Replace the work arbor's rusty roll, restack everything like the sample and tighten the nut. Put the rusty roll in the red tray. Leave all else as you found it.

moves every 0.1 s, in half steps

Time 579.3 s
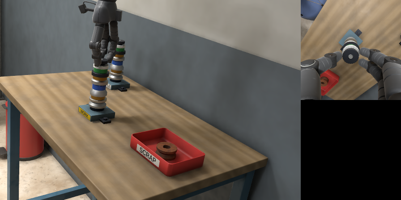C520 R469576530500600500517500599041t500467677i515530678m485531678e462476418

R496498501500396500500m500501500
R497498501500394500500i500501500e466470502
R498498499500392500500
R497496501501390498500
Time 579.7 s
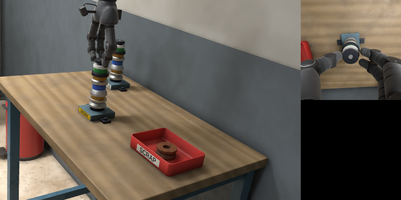C520 R469576530500600500442500582042t500467677i515532678m485531678e454469418

R497496501501390498500e461470503
R497496501500390500500
R498496499500388500500e456470505
R496498499500386500500
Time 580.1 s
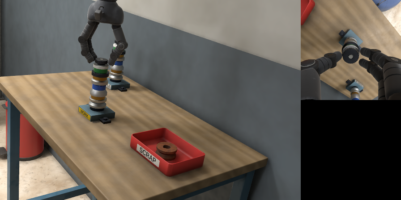C520 R469576530500600500401500514042t500467677i515532678m485531678e445462418

R496496501501386498500
R497498501501386498500e453474510
R497498501500386500500
R497496501500386500500
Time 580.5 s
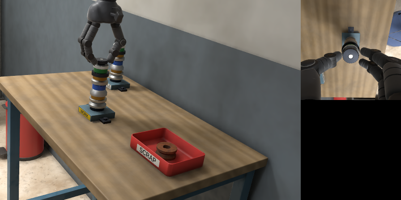C520 R469576530500600500424500436042t500467677i515532678m485531678e435456420

R497496501502386501500e452482514
R498498499502386501500
R498496499501386498500
R496498501501388498500
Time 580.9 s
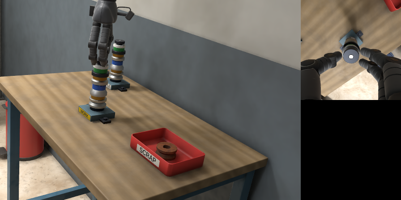C520 R469576530500600500497500400042t500467677i515532678m485531678e423452423

R496498501500394500500
R498498499500398500500e479500512
R497498501500400500500e496502507
R498498499500402500500e506504502
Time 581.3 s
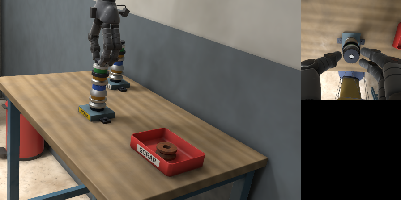C520 R469576530500600499566500425042t500467677i515532678m485531678e417450425

R497496501500402500500e508504502
R497498501500400500500e506504502
R497498501500400500500e505504504
R498498499500400500500e505504504
